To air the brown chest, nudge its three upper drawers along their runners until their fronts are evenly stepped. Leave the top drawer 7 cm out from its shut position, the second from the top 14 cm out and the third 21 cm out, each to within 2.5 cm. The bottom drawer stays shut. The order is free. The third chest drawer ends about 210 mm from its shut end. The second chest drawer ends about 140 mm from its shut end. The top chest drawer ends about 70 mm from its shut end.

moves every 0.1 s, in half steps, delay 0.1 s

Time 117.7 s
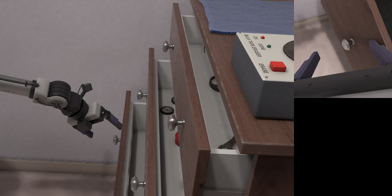C530 R478676501555577533583450476110e360600462

R417438501
R423434500
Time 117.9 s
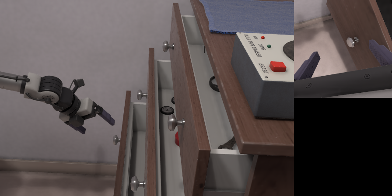C530 R470671501555577534584451476110e351595461

R438444499
R458458499e456464492
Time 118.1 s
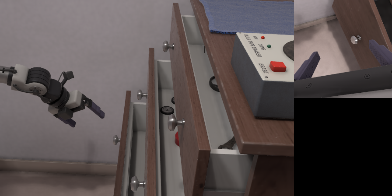C530 R462664501555577534584451476110e345589461

R478478499
hold
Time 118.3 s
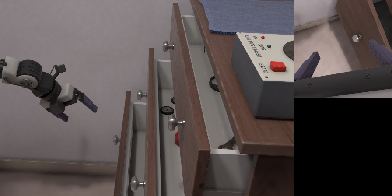C530 R459660501555577534584451476110e342587460

hold
hold
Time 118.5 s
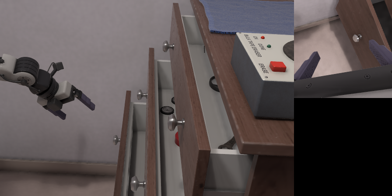C530 R458660501555577534584451477110e342587460

hold
hold
